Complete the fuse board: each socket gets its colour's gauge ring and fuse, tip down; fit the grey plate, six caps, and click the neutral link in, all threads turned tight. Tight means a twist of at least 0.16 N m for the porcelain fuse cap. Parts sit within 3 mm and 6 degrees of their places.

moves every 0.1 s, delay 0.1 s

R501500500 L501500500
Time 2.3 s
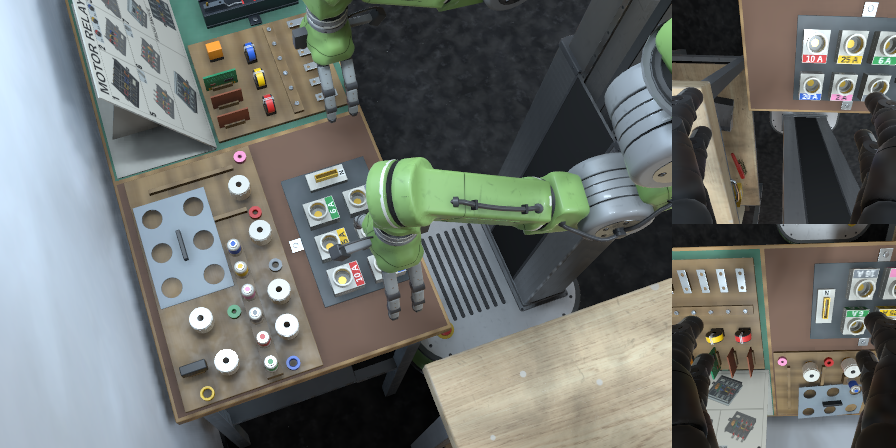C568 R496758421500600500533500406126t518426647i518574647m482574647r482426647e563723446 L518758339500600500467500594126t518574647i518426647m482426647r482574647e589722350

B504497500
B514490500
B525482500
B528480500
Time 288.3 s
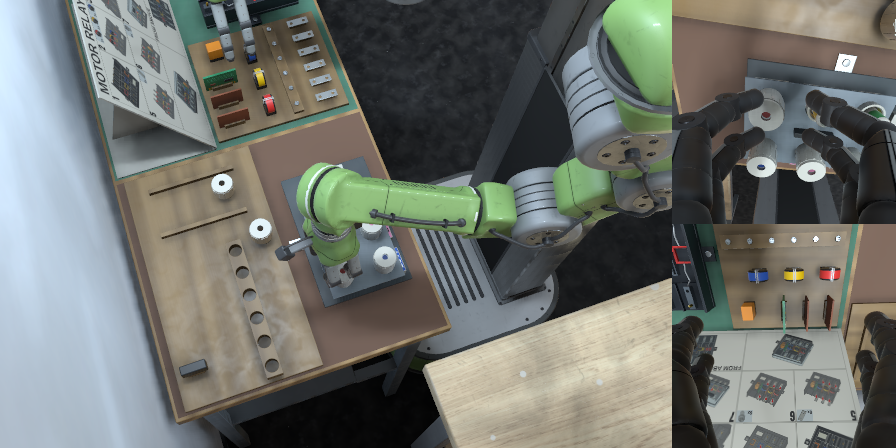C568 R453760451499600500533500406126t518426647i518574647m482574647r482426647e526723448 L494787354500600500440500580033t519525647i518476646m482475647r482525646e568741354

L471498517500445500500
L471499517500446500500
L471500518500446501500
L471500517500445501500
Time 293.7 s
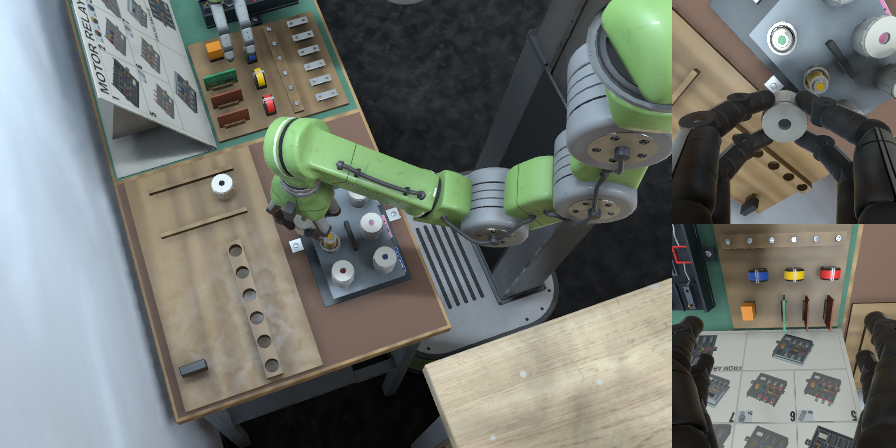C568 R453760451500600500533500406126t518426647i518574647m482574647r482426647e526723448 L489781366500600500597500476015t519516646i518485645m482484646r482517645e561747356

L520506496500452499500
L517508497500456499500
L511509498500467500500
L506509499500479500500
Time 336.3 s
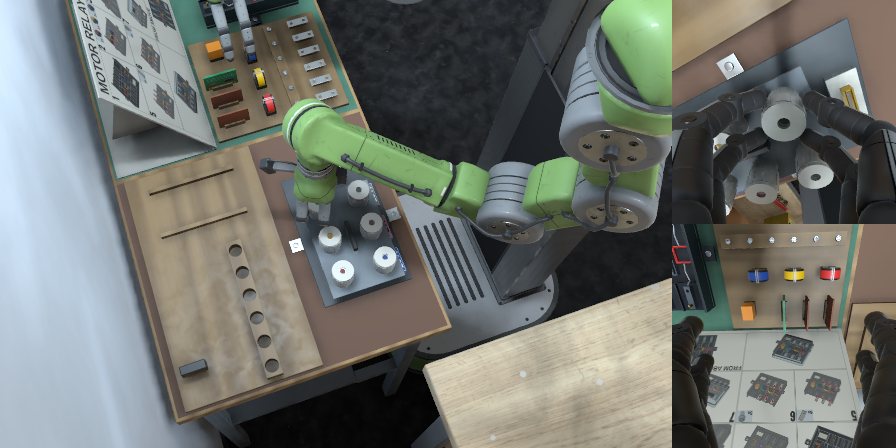C568 R453760451500600500533500406126t518426647i518574647m482574647r482426647e526722448 L491795380500600500494500600029t518523647i518478646m482477646r482523646e564745357

L501499500500443500500
L501500500500443500500
L501499500500443500500
L501499500500443500500
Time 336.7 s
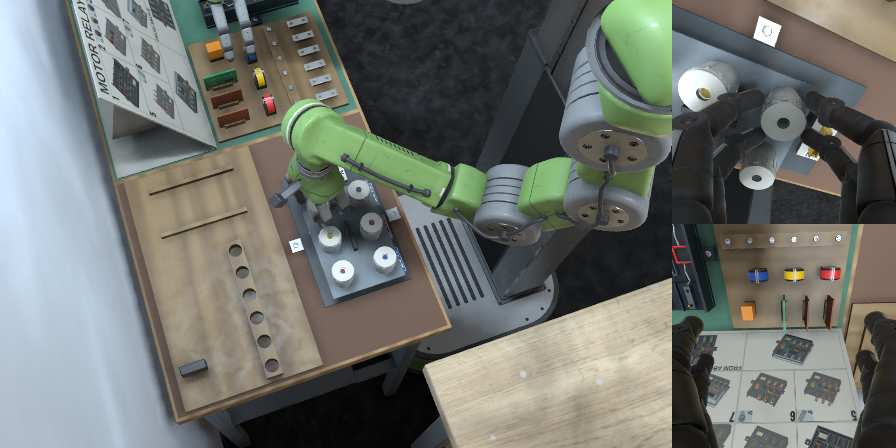C568 R453760451500600500533500406126t518426647i518574647m482574647r482426647e526722448 L492795380500600500422500562031t518523647i518477647m482476647r482523647e564747358

L501500500500443501500
L502500499500443500500
L501499500500443500500
L501500500500443500500
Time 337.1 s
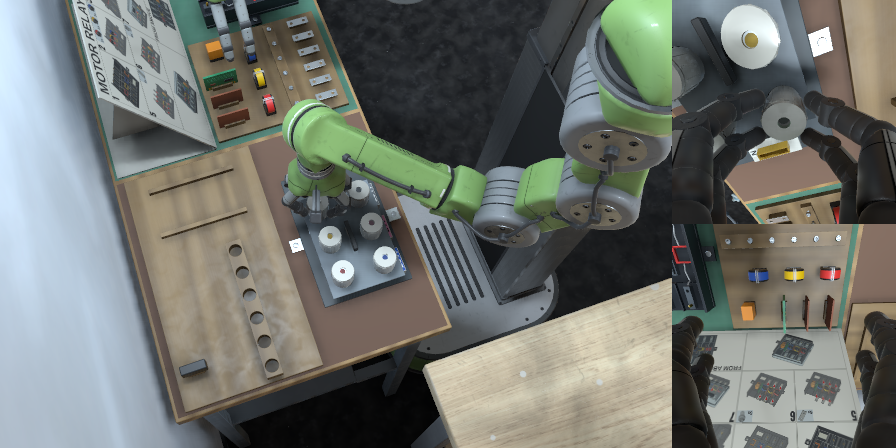C568 R453760451500600500533500406126t518426647i518574647m482574647r482426647e526722448 L492795380500600500402500482030t518523647i518477647m482476647r482523647e564749358

L501500500500443500500
L501500499500443500500
L501499500500443500500
L501499500500443500500
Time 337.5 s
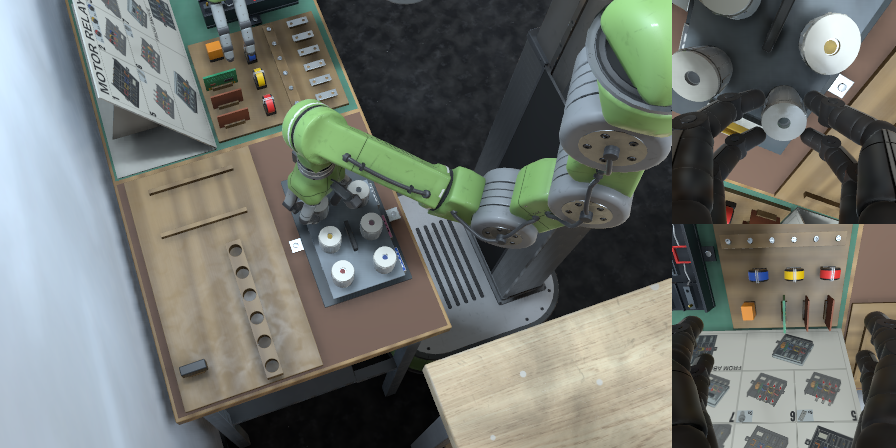C568 R453760451500600500533500406126t518426647i518574647m482574647r482426647e526722448 L492795380500600500448500415030t518523647i518477647m482476647r482523647e563750358

L501499500500443500500
L501500500501443500500
L501500499501443500500
L501499499500443500500
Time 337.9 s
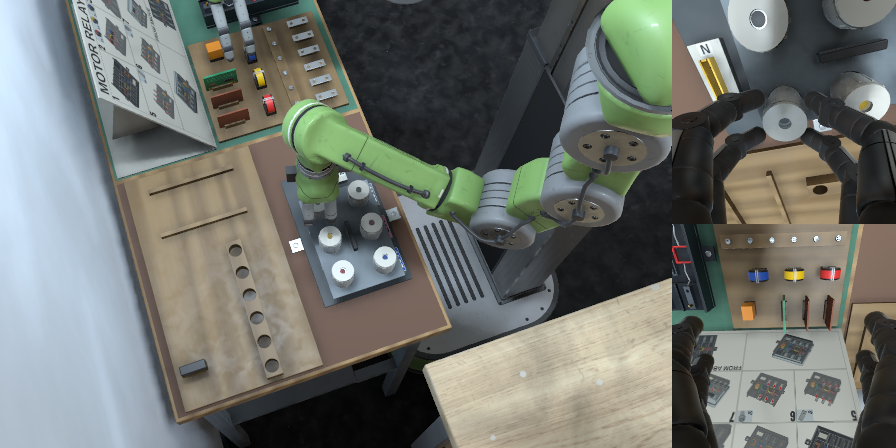C568 R453760451500600500533500406126t518426647i518574647m482574647r482426647e526722448 L491795380500600500529500404030t518523647i518477647m482476647r482523647e563752358

L501500500500443500500
L501500500500443500500
L501499500500443500500t500498500i500502500m500502500r500498500
L501499500500443500500t500495500i500506500m500505500r500494500
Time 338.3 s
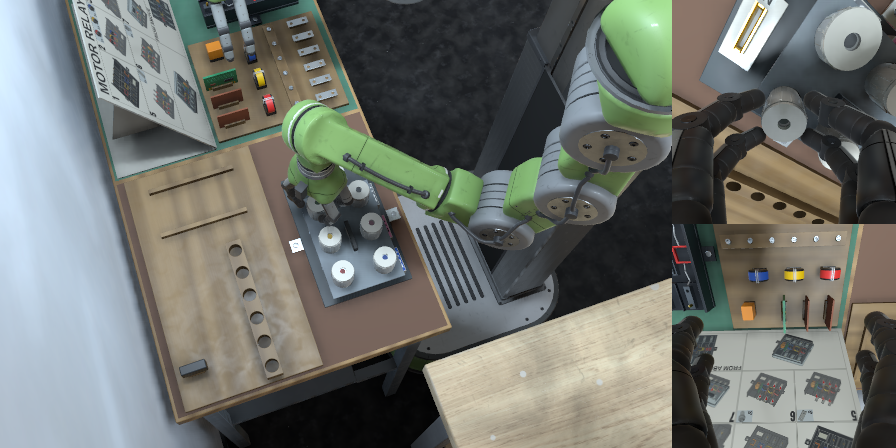C568 R453760451500600500533500406126t518426647i518574647m482574647r482426647e526722448 L491795380500600500591500459030t518523647i518477647m482476647r482523647e563752358

L501500499500443500500t500495500m500505500
L501500499500449500500t500495500i500505500m500505500r500495500
L501499500500459501500t500496499i500505498m500506498r500494498
L501499500500475500500t500491496i500512495m500512495r500488495
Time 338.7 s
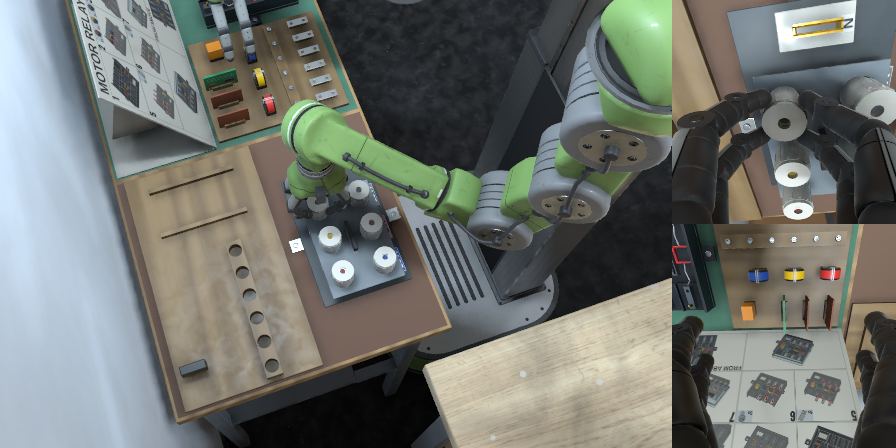C568 R453760451500600500533500406126t518426647i518574647m482574647r482426647e526722448 L492795380500600500595500531020t518518647i518482647m482482647r482518647e563753358

L501499500500490500500t500488495i500517493m500517493r500483493
hold
Lt500488495i500517493m500517493r500483493
hold
hold
